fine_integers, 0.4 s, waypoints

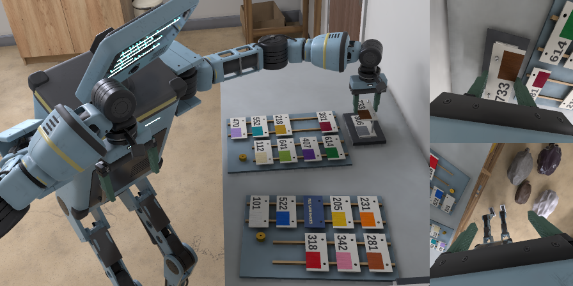R 398 -167 363, 0 0 -100, 0 -100 0, 110. L 417 743 90, 0 0 -100, -69 -72 0, 55. Base. Camera 1186 -592 1088, -61 52 -59, 69 71 -9
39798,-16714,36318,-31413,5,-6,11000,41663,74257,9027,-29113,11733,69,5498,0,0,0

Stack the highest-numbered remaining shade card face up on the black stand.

39805,-16716,36309,-31413,5,-3,11000,41656,74258,6511,-29109,11744,76,4703,2,-2,-1
